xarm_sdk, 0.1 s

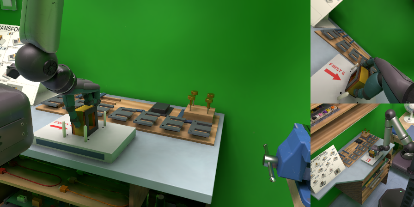R 450 39 78, 25 -7 -97, 97 5 25, 60, tips 15 9 125, 24 84 125, 6 84 125, -10 43 56, -22 42 51. Base. Camera -103 -341 361, 89 29 -34, 33 -94 6
arm.set_servo_cartesian([450.2, 38.5, 78.2, 165.5, 4.4, 91.9])
arm.set_gripper_position(533)
arm.move_thumb(15.0, 8.7, 124.7)
arm.move_index(24.1, 83.9, 125.4)
arm.move_middle(5.8, 84.0, 125.0)
arm.move_ring(-10.4, 42.8, 56.2)
arm.move_little(-22.0, 41.9, 50.9)
base.move(0.0, 0.0, 0.0)

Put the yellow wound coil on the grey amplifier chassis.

arm.set_servo_cartesian([446.6, 35.6, 75.9, 161.8, 1.0, 91.7])
arm.set_gripper_position(406)
arm.move_thumb(17.0, 38.2, 119.6)
arm.move_index(23.4, 70.0, 124.3)
arm.move_middle(5.3, 71.0, 122.9)
arm.move_ring(-10.6, 43.1, 56.1)
arm.move_little(-21.3, 41.1, 51.4)
base.move(-0.2, -0.2, 0.0)
